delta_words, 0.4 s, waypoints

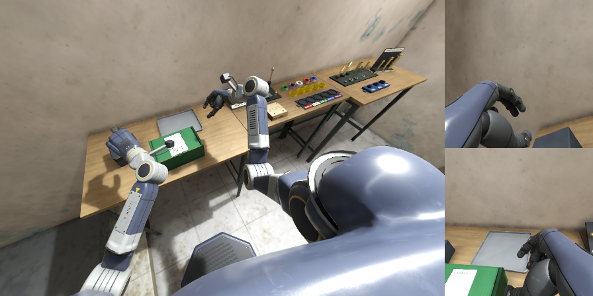R -66 420 523, -64 74 -21, -32 -1 95, 32, tips 15 14 124, 15 79 125, 6 44 74, -10 40 66, -21 39 60. L -371 435 373, -57 62 54, 50 78 -37, 30, tips 15 -25 124, 24 -69 125, 7 -70 125, -10 -40 66, -21 -39 60. Base. Camera 624, 0 80 60, 100 0 0

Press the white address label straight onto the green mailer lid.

done
